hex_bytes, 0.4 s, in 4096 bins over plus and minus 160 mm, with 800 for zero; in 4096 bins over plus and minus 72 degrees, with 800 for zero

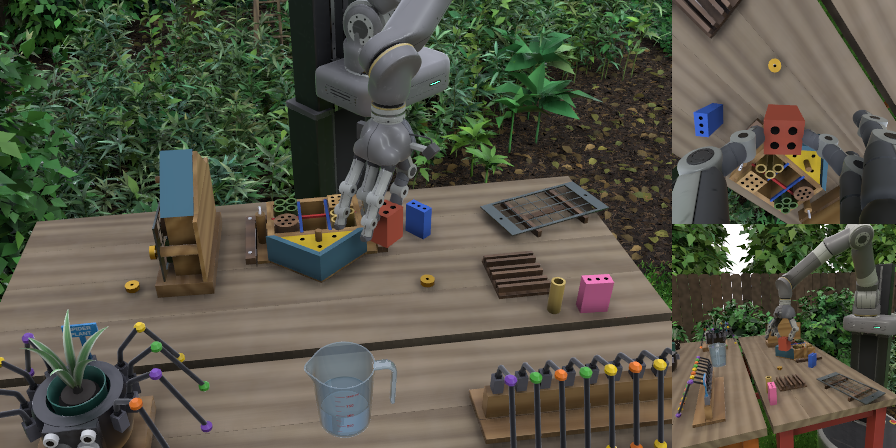R 66 705 1109, -3 100 -5, -64 -5 -76, 44, tips 0 -35 176, 30 95 177, 0 32 178, -30 95 176. Base. Camera 863, -2 56 83, 100 4 0

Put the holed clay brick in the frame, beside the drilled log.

44C7F37B68028255A0CEF800800800800800800800800800800800800800800800
